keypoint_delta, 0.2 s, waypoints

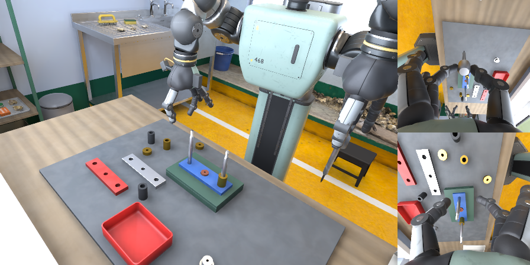R -18 358 647, 0 100 0, 68 0 73, 50, tips 0 -35 145, 23 101 131, 0 33 147, -23 99 132. L 282 237 392, -1 100 0, -68 -1 -73, 20, tips 0 21 145, 23 -78 145, 0 -17 146, -23 -78 145. Base. Camera 532, 5 54 84, 100 -8 0

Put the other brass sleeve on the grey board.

R563478424499501497505500503t500500500i500501499m500500500r500503497 L500499499510501513490500492t500488496i500499500m500520491r500499500 B500500500
